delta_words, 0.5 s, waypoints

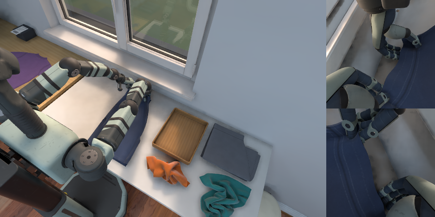R -54 1012 842, -3 99 -17, 12 17 98, 42, tips 12 12 105, 17 66 105, 3 67 105, -11 67 102. L -163 971 878, -4 100 2, -85 -2 -53, 0, tips 16 -45 101, 18 -50 107, 3 -39 103, -11 -39 102. Base. Camera 1028, 5 80 60, 100 -7 0

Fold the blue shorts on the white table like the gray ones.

R left 1 down 8 near 3 tipaway 0 open 1t500500500i500501500m500500500r500500500 L right 0 open 1t504471477i497531484m501506496r500500500
